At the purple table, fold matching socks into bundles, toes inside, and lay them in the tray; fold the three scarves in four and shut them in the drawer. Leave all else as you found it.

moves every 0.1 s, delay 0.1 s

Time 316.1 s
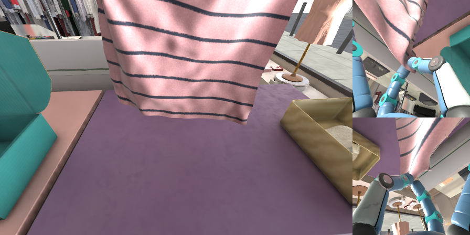C540 R548478333496594534490466593000t500495621i596500608m500509622r404500608e616437285 L467478325496594533509534406000t500503620i591500613m500490622r404500609e401443286 E495540

R500499498
hold
hold
hold
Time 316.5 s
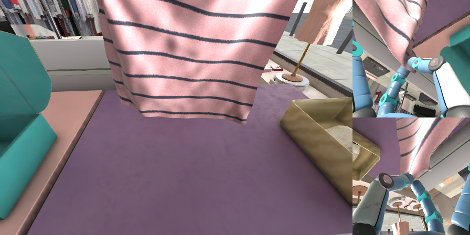C540 R548478333496594534490466593000t500495621i596500608m500509622r404500608e616437285 L467478325496594533509534406000t500503620i591500613m500490622r404500609e401443285 E495540

E497493
E489473
E479447
E474432
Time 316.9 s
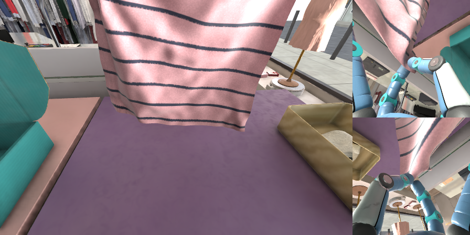C537 R546479333496594534488466593000t500495621i596500608m500509622r404500608e614439287 L464479323496594533511534407000t500503620i591500613m500490622r404500609e400444282 E494536

E476438
hold
hold
hold
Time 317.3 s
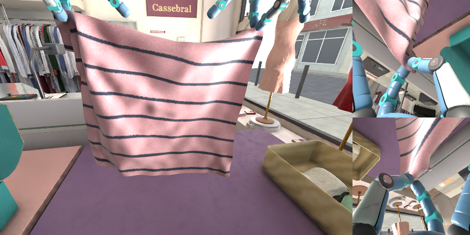C523 R536484335492594533479466592000t500495621i596500608m500509622r404500608e608444295 L456484317493594533520534408000t500503620i591500613m500490622r404500609e395449271 E488523

hold
hold
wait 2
R500500500 L499500500501497499500
R500501502 L498501501501495498500
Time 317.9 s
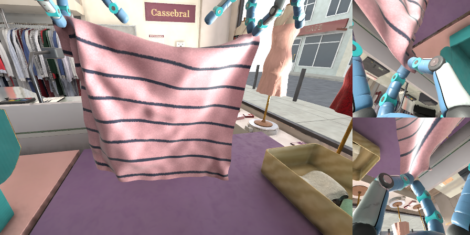C522 R536484335492594533479466592000t500495621i596500608m500509622r404500608e608444296 L455484317492594533521534408000t500503620i591500613m500490622r404500609e395449270 E488522

R500502502 L498502502501494498500
R500502502 L498502502501494498500
R501502503 L498502501500494498500
R501502503 L498502501500494498500
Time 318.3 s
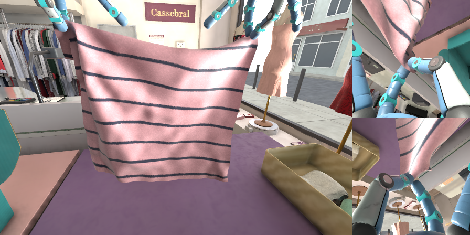C522 R536486336492594533479466592000t500495621i596500608m500509622r404500608e608445296 L454486318492594533530534411000t500503620i591500613m500490622r404500609e394450270 E488522

R500501502 L498502501501494498500
R500501502 L498502502501494498500
R500502502 L498501502501494498500
R500502502 L498501502501494497500
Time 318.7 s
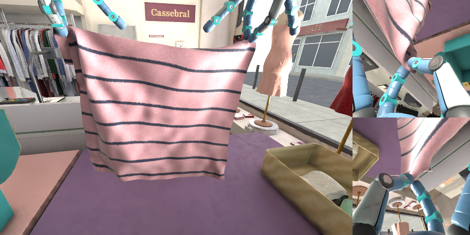C522 R536487338492594533479466592000t500495621i596500608m500509622r404500608e608446297 L453487320492594533540534415000t500503620i591500613m500490622r404500609e394451270 E488522

R500501502 L498502502501494497500
R500501502 L498502501500494498500
R500502502 L498502501500494498500
R501502502 L498502501501494498500
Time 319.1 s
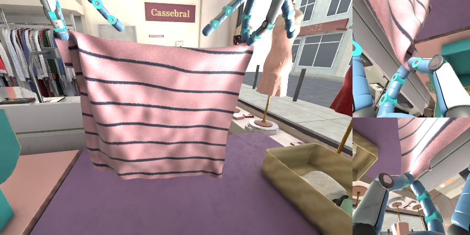C522 R536488339492594533479466592000t500495621i596500608m500509622r404500608e607446297 L452489321492594533549532419000t500503620i591500613m500490622r404500609e393453270 E488522

hold
R500499499
R500499499 L501498499500500500500
hold
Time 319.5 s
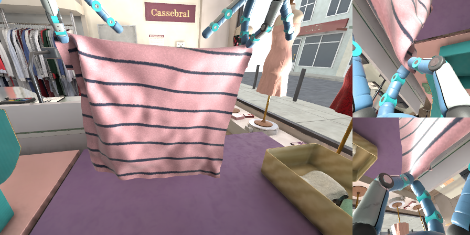C522 R536489340492594533479466592000t500495621i596500608m500509622r404500608e607447297 L452489321492594533553532421000t500503620i592500613m500490622r404500609e393453270 E488522

hold
hold
hold
hold
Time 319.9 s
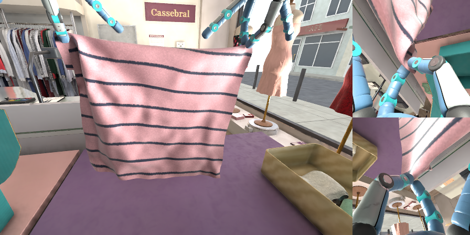C522 R536489340492594533479466592000t500495621i596500608m500509622r404500608e607447297 L452489321492594533553532421000t500503620i592500612m500490622r404500609e393453270 E488522

hold
hold
hold
hold
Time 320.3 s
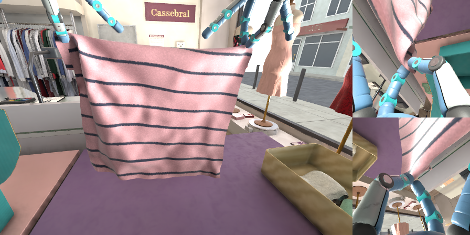C522 R536489340492594533479466592000t500495621i596500608m500509622r404500608e607447297 L452489321492594533553532421000t500503620i592500612m500490622r404500609e393453270 E488522

hold
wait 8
R501501502 L501503503
R503504506 L502508506500501500500
R503506508 L503509507500502501500
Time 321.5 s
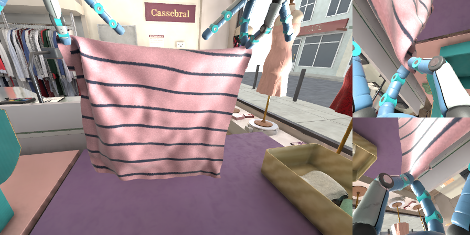C522 R536490341492594533479466592000t500495621i596500608m500509622r404500608e607447297 L452491322492594533552532421000t500503620i592500612m500490622r404500609e394454271 E488522

R503505507 L503509507
R503505506 L503509507500501500500
R503505507 L503509507500501500500
R502505507 L503509507500501501500
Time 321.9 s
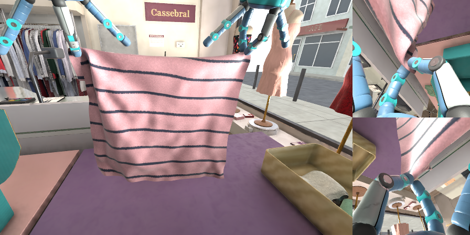C522 R537493345492594533479466592000t500495621i596500608m500509622r404500608e607449298 L453495326492594533551532420000t500503620i592500612m500490622r404500609e395456272 E488522

R503505507 L503509507500502501500
R503505507 L503509507
R503505507 L502508507500501500500
R503505507 L503509507
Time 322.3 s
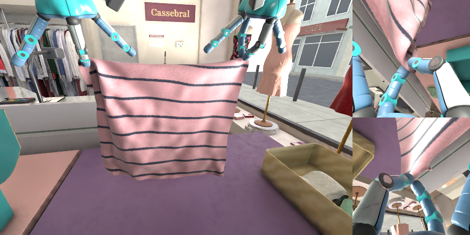C522 R538496348492594533479466592000t500495621i596500608m500509622r404500608e607451298 L455500330492594533549533419000t500503620i592500612m500490622r404500609e397459274 E488522

R503505507 L503509507500501500500
R503505507 L503509507500502501500
R503505507 L503509507
R502505507 L503509507
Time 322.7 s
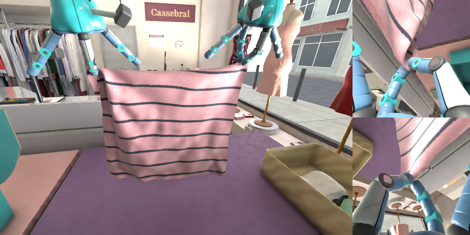C522 R540499352493594533479466592000t500495621i596500608m500509622r404500608e607453299 L456505333492594533546533418000t500503620i592500612m500490622r404500609e400461275 E488522

R502505507 L502508507501501500500
R502505505 L502507505500502500500e504500502
R502504502500500501500 L502507503e504501502
R501504501e501499499 L501505500
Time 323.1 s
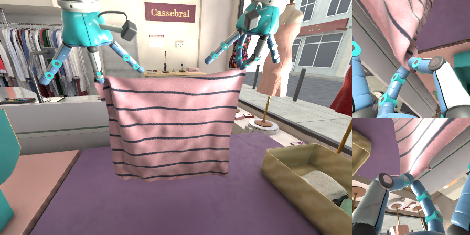C522 R540502355492594533479466592000t500495621i596500608m500509622r404500608e607454300 L457509336493594533545533417000t500503620i592500612m500490622r404500609e402463276 E488522

R501504500 L500504499
R500503499 L500503499
R500504498 L500504499
R500504498 L500505499
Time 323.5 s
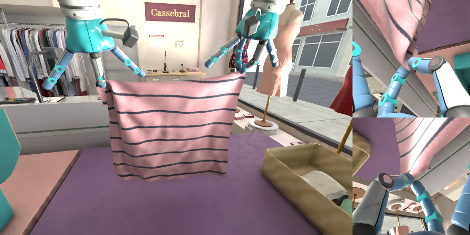C522 R541504356492594533479466592000t500495621i596500608m500509622r404500608e607454300 L457511337493594533545533417000t500503620i592500612m500490622r404500609e402464276 E488522

R500504499 L500504499
R500504499 L500504499
R500504499 L500504499
R501506497 L501505497
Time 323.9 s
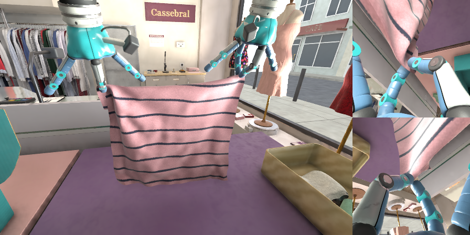C522 R541507355492594533479466592000t500495621i596500608m500509622r404500608e607455300 L457514337493594533545533417000t500503620i592500612m500490622r404500609e402466276 E488522

R501507495 L501507495
R502508494499500500500 L501509494
R502509493 L501510493499500500500
R502510492499500499500 L502510492
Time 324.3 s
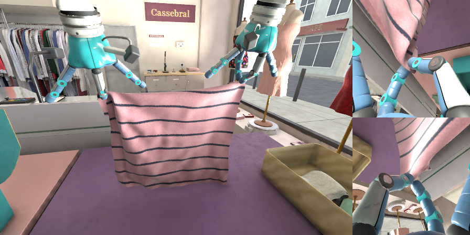C522 R541511354492594532479467592000t500495621i596500608m500509622r404500608e608457300 L457518335493594533545532417000t500503620i592500612m500490622r404500609e401468276 E488522

R502510492 L502509492499500500500
R501510492499500500500 L502510492
R502510492 L502510492499500500500
R502510492499500500500 L502510493
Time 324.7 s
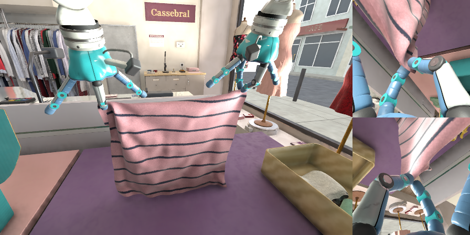C522 R542516351492595531479468592000t500495621i596500608m500509622r404500608e609459299 L458523332493595531545531416000t500503620i592500612m500490622r404500609e401471276 E488522

R502510492 L502510492499500500500
R502511490499500500500 L502511490
R503511488498500499500 L502511488498500499500
R503511486498500499500 L503511486497500499500
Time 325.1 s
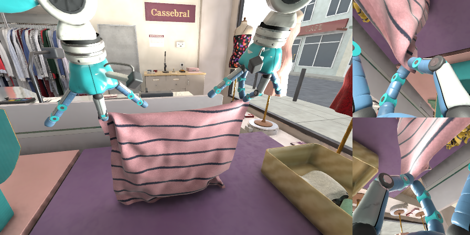C522 R543521347493595529479470593000t500495621i596500608m500509622r404500608e610461299 L459529328493595530545530416000t500503620i592500612m500490622r404500609e400474275 E488522

R503512485497500499500 L503512485
R504512485 L503513484498500500500
R504512485498500500500 L503512485497500499500e499505499
R503512484497500500500 L504512485497500499500
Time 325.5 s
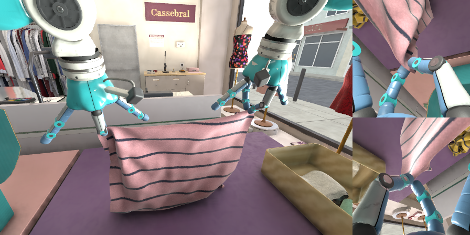C522 R544527341494596526478473594000t500495621i596500608m500509622r404500608e612463298 L460535322494596526545526415000t500503620i592500612m500490622r404500609e399478275 E488522

R503512484497500499500 L503512485497500499500
R503512485497500499500 L503512485
R504512485 L503512485498500500500
R504512485498500500500 L504512485497500500500
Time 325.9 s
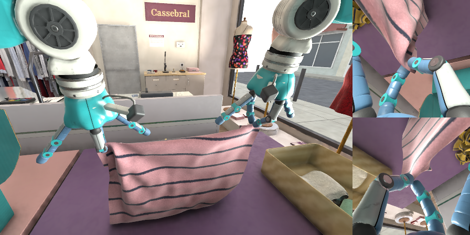C522 R545534334495597522478478595000t500495622i596500608m500509622r404500608e614465297 L462541315495597522546522414000t500503620i592500612m500490622r404500609e398481274 E488522

R504512485497500499500 L504512485497500499500
R503512485497500499500 L503513484498500499500
R503512485497500500500 L503512485498500499500
R504512484497500500500e502503498 L504512485497500499500
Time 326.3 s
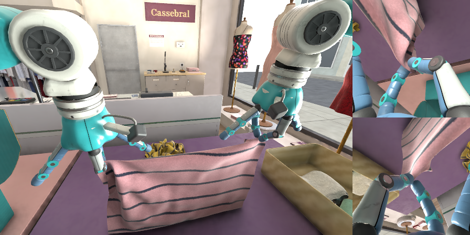C522 R547540328495598518478481596000t500495622i596500608m500508622r404500608e615468296 L463547309496598518546518413000t500503620i592500612m500490622r404500609e398485273 E488522

R504512484498500499500 L504512485497500500500
R503512485498500499500 L503513485498500500500
R503512485497500499500 L502512485498500499500
R503511484 L503511485497500499500
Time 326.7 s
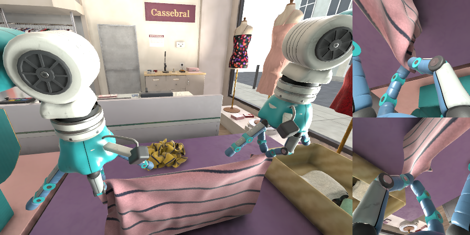C522 R548545321497599514478485596000t500495622i596500608m500508622r404500608e616469295 L465553302497599514546514412000t500503620i592500612m500490622r404500609e398489272 E488522

R504510483498500500500 L503510485497500500500e502505499
R504509483497500500500 L504510484498500500500
R504510483497500499500 L504510484498500499500
R504510483498500499500 L503510484497500499500
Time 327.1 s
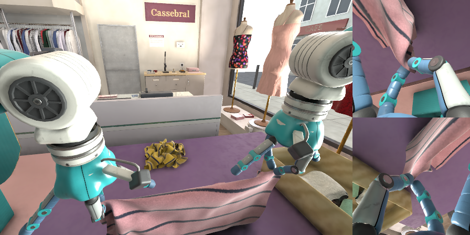C522 R550551314497599510478489597000t500495622i596500608m500508622r404500608e618472294 L466558296497599511546511412000t500503620i592500612m500490622r404500609e398492271 E488522

R503509484498500500500 L503510485497500500500
R504510483497500500500 L504510484498500500500
R504510483497500499500 L504510484498500499500
R504510483498500499500 L503510484497500499500
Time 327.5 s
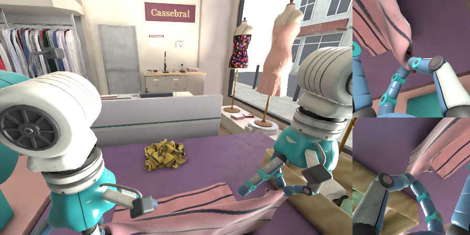C522 R552556307498600506478493597000t500495622i596500608m500508622r404500608e619475293 L468563289498600507546507412000t500503620i592500612m500490622r404500609e399496270 E488522

R503510483498500499500 L503510485497500500500
R504510483497500500500 L503510485498500500500
R504510483497500500500 L503510484498500499500
R504510483498500499500 L504510484497500499500
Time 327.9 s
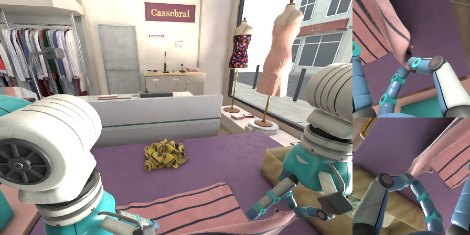C522 R553561300499600502478497597000t500495622i596500608m500508622r404500608e620478292 L469568282499600503546503411000t500503620i592500612m500490622r404500609e399501268 E488522

R503508484498500499500 L503509485
R502505491 L502505491499500500500
R501501497
hold
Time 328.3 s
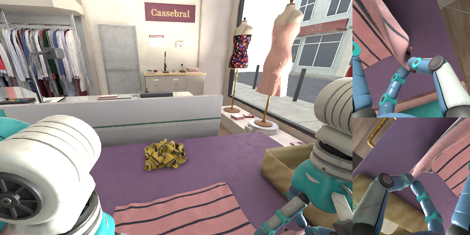C522 R554564295500600500478500597000t500495622i596500608m500508622r404500608e620481291 L470571277500600500546500411000t500503620i592500612m500490622r404500609e400504267 E488522

hold
hold
L500499500
R500499500
L500499500
L500499500
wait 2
E499508
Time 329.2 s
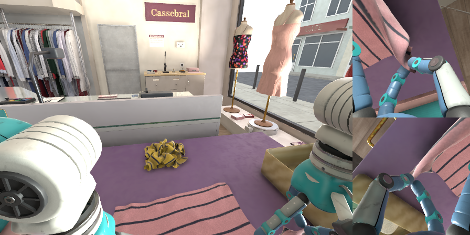C522 R554564295500600500478500597000t500495622i596500608m500508622r404500608e620481291 L470572278500600500546500411000t500503620i592500612m500490622r404500609e400504267 E488522

E495528
E490552
E488563
E490551
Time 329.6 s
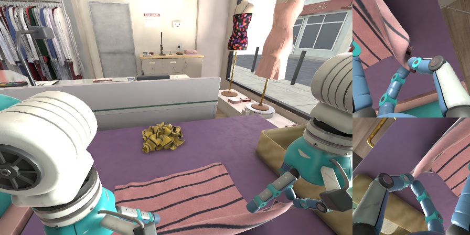C530 R553561297500600500475500597000t500495622i596500608m500508622r404500608e619478295 L469569278500600500548500413000t500503620i592500612m500490622r404500609e399501266 E487530

hold
hold
hold
hold
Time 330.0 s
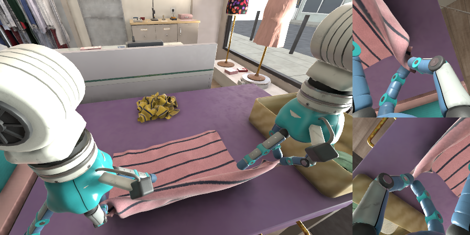C538 R551559300500600500473500596000t500495622i596500608m500508622r404500608e617475300 L468566279500600500551500414000t500503620i592500612m500490622r404500609e398499264 E485538

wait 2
R500499501 L500499500
R499504505 L499503503
R498508509 L497507507
R497510510e492504505 L497508509
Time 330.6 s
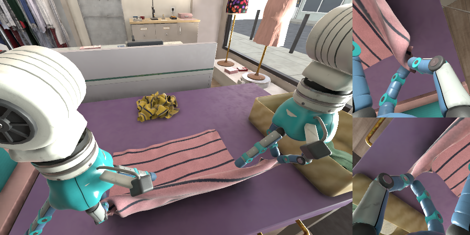C538 R550560302500600500472500596000t500495622i596500608m500508622r404500608e616476300 L467567280500600500551500414000t500503620i592500612m500490622r404500609e398499264 E485538

R497511510 L497508509
R497510511 L498508508
R497511510 L498508508e502500501
R497511510 L497508509
